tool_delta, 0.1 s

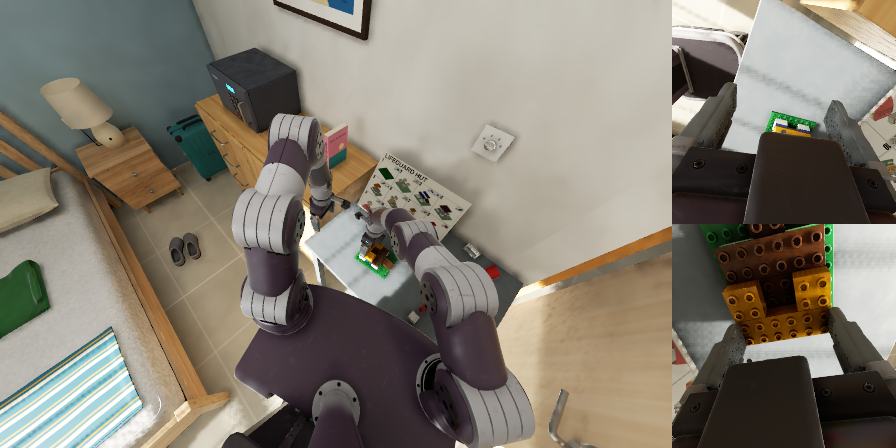R 146 866 440, -1 100 0, -62 0 -78, 89. L -47 731 488, 0 100 1, 51 -1 86, 94. Base. Camera 936, 0 84 53, 100 0 0

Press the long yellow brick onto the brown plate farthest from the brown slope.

R501499501499500500505 L502503501500500500500 B500500500
